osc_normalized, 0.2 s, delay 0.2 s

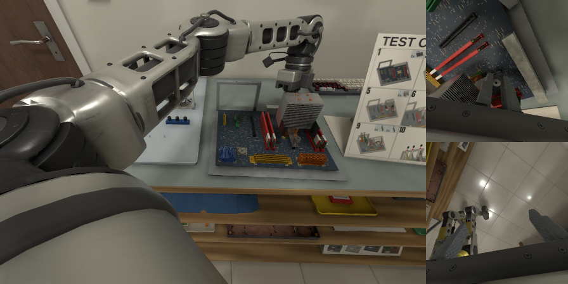R 333 -439 272, 0 0 -100, 0 -100 0, 110. L 574 230 60, -18 -18 -97, 98 -6 -17, 15. Base. Head 46 45. Camera 96 59 373, 49 51 -70, 72 -69 0

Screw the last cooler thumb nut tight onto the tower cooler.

[0.000, 0.000, 0.000, 0.000, 0.000, 0.000, -1.00, 0.000, 0.000, 0.000, -0.142, -0.128, -0.681, 0.82, 0.000, 0.000, 0.000, 0.000, 0.000]
